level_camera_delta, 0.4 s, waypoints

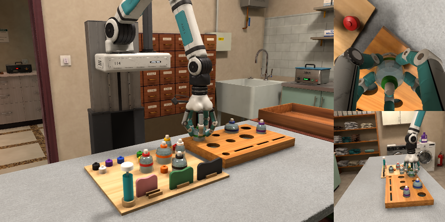R 120 318 996, 0 100 0, 95 0 30, 45, tips 0 -30 146, 29 -9 146, 18 25 146, -19 25 146, -29 -9 146. Base. Camera 382, 0 23 97, 100 1 0

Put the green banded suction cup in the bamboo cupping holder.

R500509501500500500491t500499500i499500500m500499500r500499500l501500500 B500500500
